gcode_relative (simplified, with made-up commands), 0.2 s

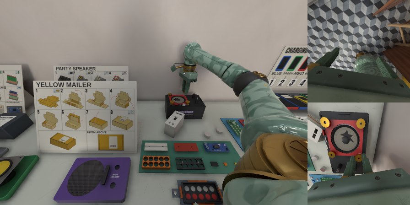R 486 -609 953, 0 0 -100, 88 -48 0, 20. L 381 327 640, 0 0 -100, 17 -99 0, 110. Base. Head -44 34. Camera 185 -62 1269, 60 -58 -56, -69 -72 0

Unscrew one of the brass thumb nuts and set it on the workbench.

T1 G91 G1 X-16.6 Y9.3 Z12.6 A0.0 B-0.1 C-14.5 S13.8
